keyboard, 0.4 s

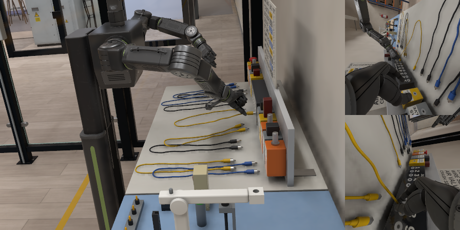R 238 656 1576, 62 77 -15, 26 -3 96, 0, tips 13 26 105, 15 39 104, 5 37 53, -8 36 47, -19 35 43. L 155 547 1953, 64 76 -9, 11 3 99, 19, tips 13 -18 104, 13 -61 105, 5 -37 62, -8 -34 56, -18 -33 50. Base. Camera 721, -4 38 93, 100 10 0

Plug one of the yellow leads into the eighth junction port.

R> a3 q4
